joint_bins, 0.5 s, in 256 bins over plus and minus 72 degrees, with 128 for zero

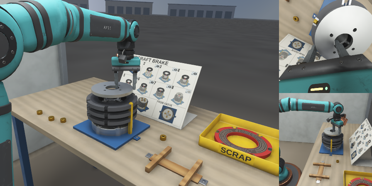R joints 10 2 95 -1 84 -31, 666 -113 193, 0 -1 -100, -35 94 -1, 61. Camera -147 -336 482, 92 18 -35, 21 -98 4

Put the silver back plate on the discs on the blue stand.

128 128 129 128 127 128 118
